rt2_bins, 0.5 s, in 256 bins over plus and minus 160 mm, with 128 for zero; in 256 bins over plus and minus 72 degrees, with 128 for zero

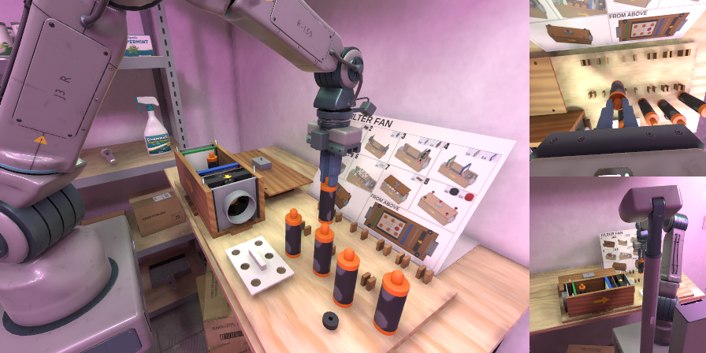R 582 -113 176, -1 0 -100, -4 -100 0, 15. Base. Camera 210 -458 416, 46 78 -42, 85 -53 -4

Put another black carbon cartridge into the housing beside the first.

0 124 138 212 128 128 128 255 128 128 128
